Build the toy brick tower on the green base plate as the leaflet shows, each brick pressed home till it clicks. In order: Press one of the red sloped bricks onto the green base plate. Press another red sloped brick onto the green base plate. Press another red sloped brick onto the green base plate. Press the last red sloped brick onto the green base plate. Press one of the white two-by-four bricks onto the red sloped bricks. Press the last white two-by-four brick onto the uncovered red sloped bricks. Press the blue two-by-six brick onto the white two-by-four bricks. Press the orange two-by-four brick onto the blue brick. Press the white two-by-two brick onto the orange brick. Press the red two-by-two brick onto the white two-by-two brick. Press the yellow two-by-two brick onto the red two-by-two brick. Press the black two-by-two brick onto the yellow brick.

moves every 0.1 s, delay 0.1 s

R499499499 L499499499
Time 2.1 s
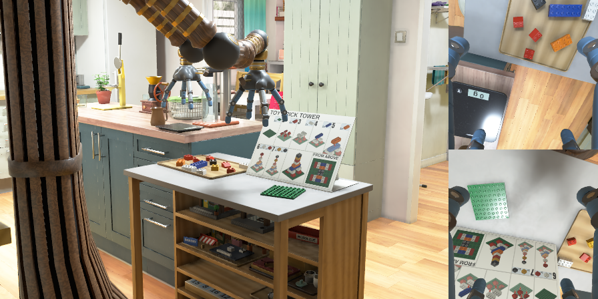C511 R531566744500600500478500597195t500390679i609500679m500609679r391500679e498503645 L457566874500600500522500403195t500610679i610500679m500390679r390500679e470501771

B500503503
B499510511
B497520521
B495529531
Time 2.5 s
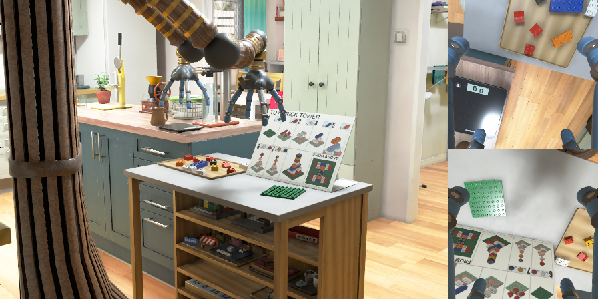C511 R527566755499600501473499596195t500390679i609500679m500609679r391500679e498503653 L447565882499600500527501404195t500610679i610500679m500390679r390500679e466501778

B493537540
B491544548
B490550554
R498499499 B490552557
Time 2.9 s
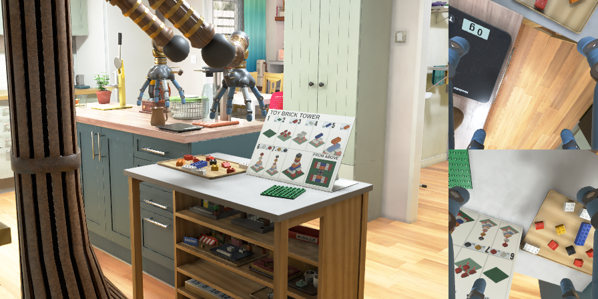C511 R505566795500600500459500591195t500390679i609500679m500609679r391500679e493503686 L407566909500600500541500409195t500610679i610500679m500390679r390500679e444501806

B490552558
B490551557
B490549554
B491545549
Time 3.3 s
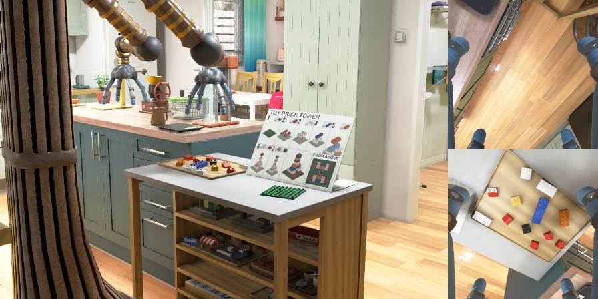C511 R475566834500600499444500583195t500390679i609500679m500609679r391500679e481503725 L359566930500600499556500417195t500610679i610500679m500390679r390500679e412501835

B493539543
B495531535
B496523526
B498513515
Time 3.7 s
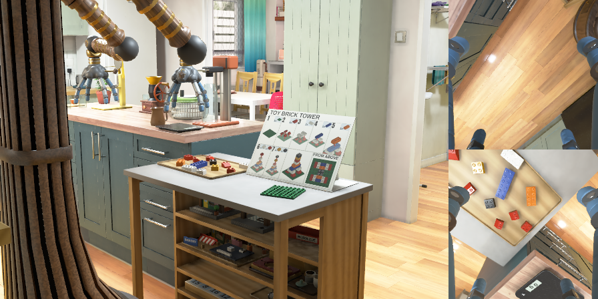C511 R454566854500600499437501577195t500390679i609500679m500609679r391500679e470503749 L330566938500600499564499423195t500610679i610500679m500390679r390500679e390501850

hold
hold
hold
hold
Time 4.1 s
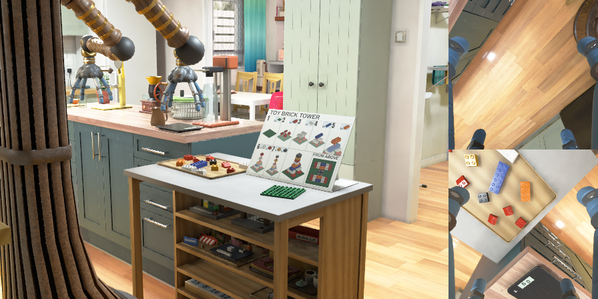C511 R455566853500600500436500577195t500390679i609500679m500609679r391500679e469503750 L331565937500600500564500423195t500610679i610500679m500390679r390500679e388501851

hold
hold
L499499499
hold
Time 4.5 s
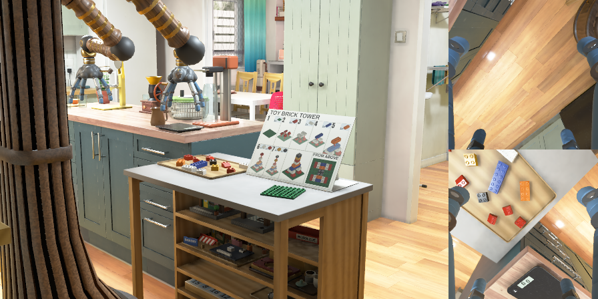C511 R454566855500600500436500577195t500390679i609500679m500609679r391500679e469503751 L329566938500600500564500423195t500610679i610500679m500390679r390500679e388501852

hold
hold
R498497491500506500500
R495494482500513500500
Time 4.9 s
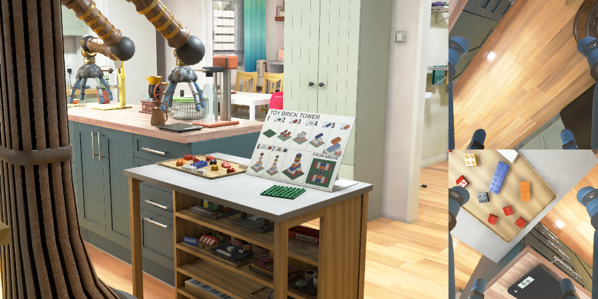C511 R454565852500600500441500581195t500390679i609500679m500609679r391500679e469504750 L330566938500600500564500423195t500610679i610500679m500390679r390500679e388501851

R491490467501522500500
R488486453500531500500
R486484442500537500500
R486483439499538500500e473532458
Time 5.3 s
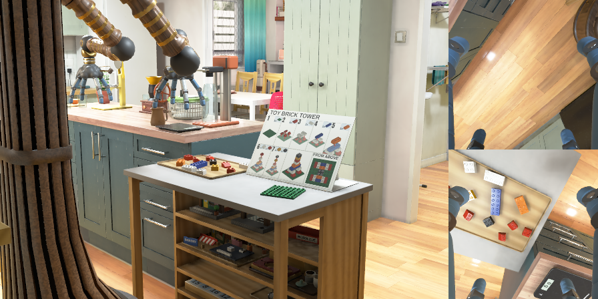C511 R450560835500600501479499598195t500390679i609500679m500609679r391500679e462517733 L330566938500600500564500423195t500610679i610500679m500390679r390500679e388501851

R487485446499534500500e488518465
R490487455498530500500e513500470
R493491463498525500500e525490476
R495494472498519501500e521490483
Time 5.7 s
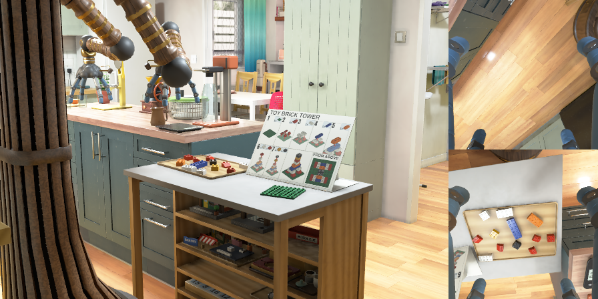C511 R444554814501600502528498596195t500390679i609500679m500609679r391500679e462521718 L330566938500600500564500423195t500610679i610500679m500390679r390500679e388501852

R496496482498511501500e513493491
R498498491498504501500e507495499
Re504497502
hold
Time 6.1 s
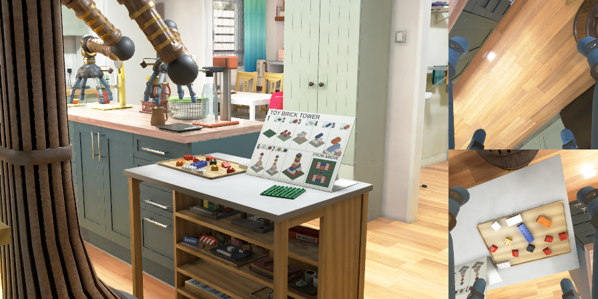C511 R444553811500600500535500594195t500390679i609500679m500609679r391500679e465519715 L330566938500600500564500423195t500610679i610500679m500390679r390500679e388501852

hold
R500499498500500500500
hold
Ri506500498r494500498
R500500498i516500493r484500493
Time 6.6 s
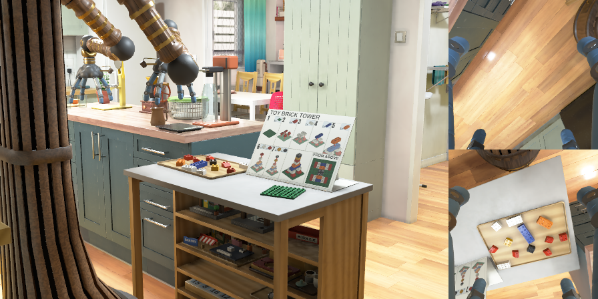C511 R444553811500600500535500594195t500390679i612500678m500609679r388500678e465519715 L330566938500600500564500423195t500610679i610500679m500390679r390500679e388501851

Ri524500488r476500488
Ri529500482r471500482
Ri519500487r481500487
Ri514500489r487500489
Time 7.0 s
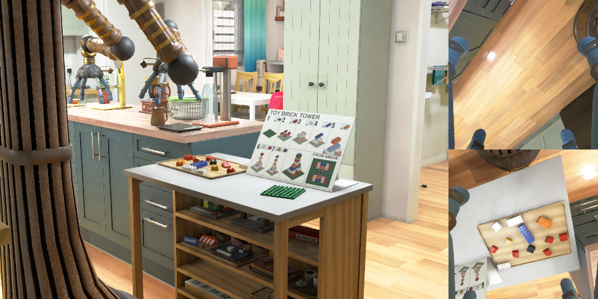C511 R444553811500600500535500594195t500390679i641500662m500609679r359500662e465519715 L330566938500600500564500423195t500610679i610500679m500390679r390500679e388501852

Ri506500495r494500495
hold
hold
R500499499e511493502
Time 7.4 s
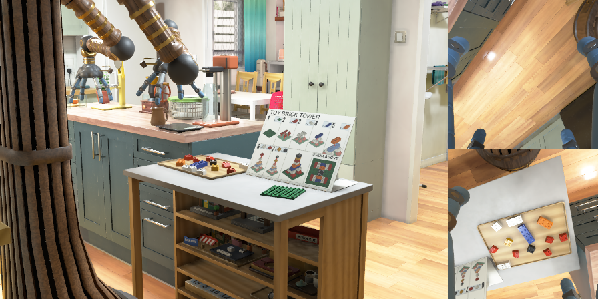C511 R444553811500600500535500594195t500390679i646500658m500609679r354500658e465519715 L330566938500600500564500423195t500610679i610500679m500390679r390500679e388501851

Re521486502
Re524482502
Re523482502
Re522481502
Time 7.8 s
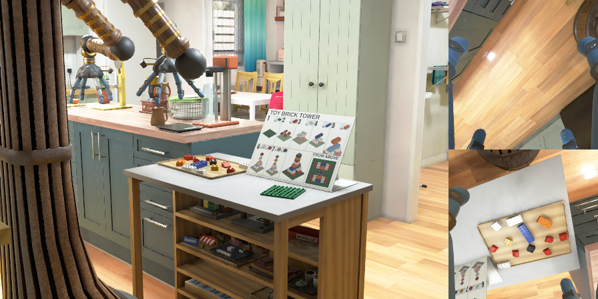C511 R444553811501600500535500594195t500390679i646500658m500609679r354500658e474513716 L330566938500600500564500423195t500610679i610500679m500390679r390500679e388501852

Re522480503
Re517484502
hold
hold
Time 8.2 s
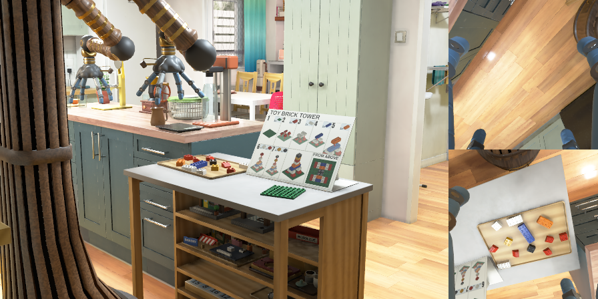C511 R444553811500600500535500594195t500390679i646500658m500609679r354500658e481507716 L330566938500600500564500423195t500610679i610500679m500390679r390500679e388501852

hold
R501492499t500505500m500495500e511489505
R503484503t500511500m500490500e520478511
R510477516500497500500t500512500m500489500e519474521
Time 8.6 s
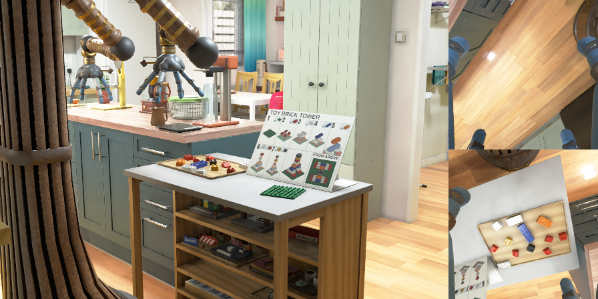C511 R444550812500600500535500594189t500396679i646500658m500604679r354500658e485502718 L330566938500600500564500423195t500610679i610500679m500390679r390500679e388501852

R517474530500495500500t500510500m500489500e515474530
R524480542500492500500t500506500m500489500e512473536
R528489549500490500500t500505500m500489500e509473538
R529500551501489500500t500505500m500489500e504476537
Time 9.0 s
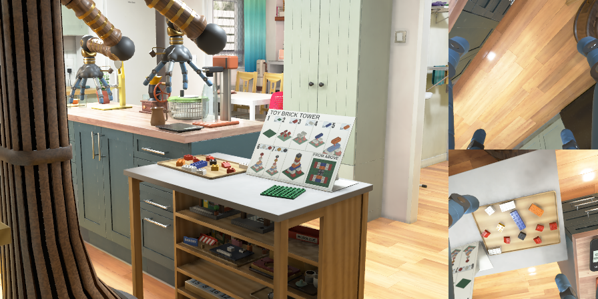C511 R454542829500600499524501597164t500407679i646500658m500590679r354500658e490490734 L330566938500600500564500423195t500610679i610500679m500390679r390500679e388501851

R528512549501489500500t500506500m500489500e499481534
R525528541502489500500t500507500m500489500e494490528
R521542532502489500500t500508500m500489500e491498522
R515553522502488499500t500508500m500489500e485509516
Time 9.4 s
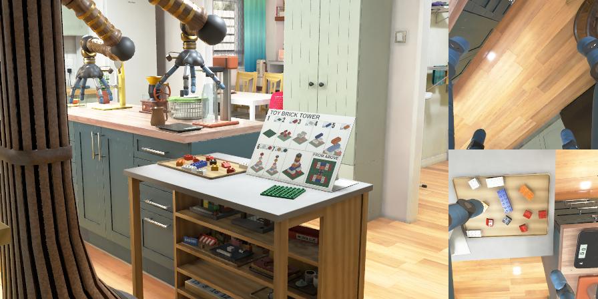C511 R465553848499600499507502600143t500415679i646500658m500577679r354500658e488485747 L330566938500600500564500423195t500610679i610500679m500390679r390500679e388501851

R511558516502488499500t500508500m500489500e480517512
R506561509502489499500t500508500m500488500e480518510
R505561505502489499500t500508500m500488500e482515509
R503559502502489499500t500508500m500488500e482514509
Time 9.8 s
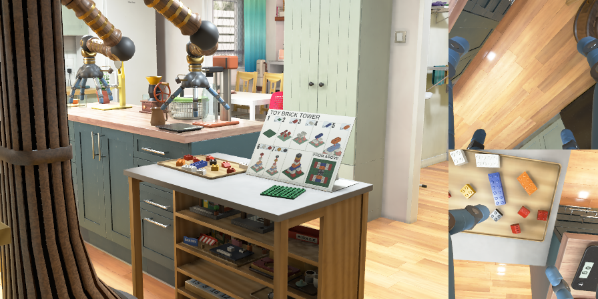C511 R469579855499600499489501599119t500425679i646500658m500564679r354500658e480491752 L330566938500600500564500423195t500610679i610500679m500390679r390500679e388501851

R501553499501490499500t500509500m500488500e482512509
R500539497501493499500t500511500m500487500
R500524497501495499500t500512500m500487500
R500511497t500512500m500487500
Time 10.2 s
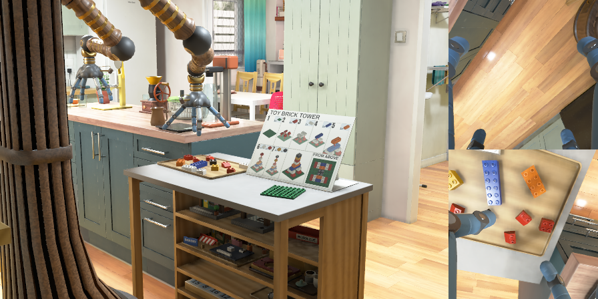C511 R469597855500600499477501597088t500440679i646500658m500547679r354500658e474495755 L330566938500600500564500423195t500610679i610500679m500390679r390500679e388501851

Rt500513500m500487500
Rt500513500m500487500
Rt500513499m500494499
Rt500513499m500493499
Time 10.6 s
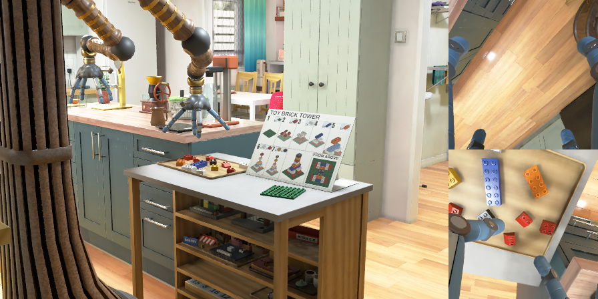C511 R469597855500600500477500597062t500454679i646500658m500535679r354500658e474495755 L330566938500600500564500423195t500610679i610500679m500390679r390500679e388501851

Rt500513500
R499499498t500511500
R499499497t500501499m500495498r501500501
Rt500507496i495500504m500486494r506500505
